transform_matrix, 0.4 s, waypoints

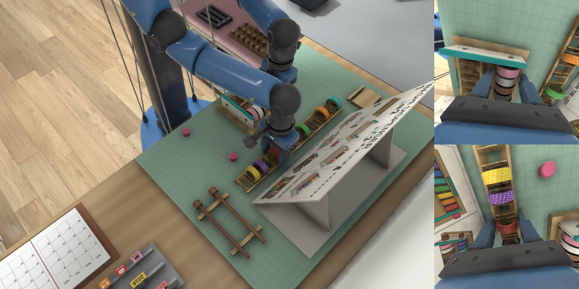R 574 -89 41, 0 0 -100, -100 0 0, 52. L 441 58 60, 0 0 -100, 100 0 0, 56. Base. Camera 856 -507 832, -44 34 -83, 67 74 -5
right matrix: 0.000 -1.000 -0.002 0.574 -1.000 0.000 0.000 -0.089 0.000 0.002 -1.000 0.041; gripper: 0.052
left matrix: -0.001 1.000 0.001 0.441 1.000 0.001 -0.002 0.058 -0.002 0.001 -1.000 0.060; gripper: 0.056
base: 0.000 0.000 0.000

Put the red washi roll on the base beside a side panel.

right matrix: 0.000 -1.000 -0.001 0.573 -1.000 0.000 0.000 -0.089 0.000 0.001 -1.000 0.041; gripper: 0.039
left matrix: -0.001 1.000 0.001 0.440 1.000 0.001 -0.002 0.058 -0.002 0.001 -1.000 0.057; gripper: 0.054
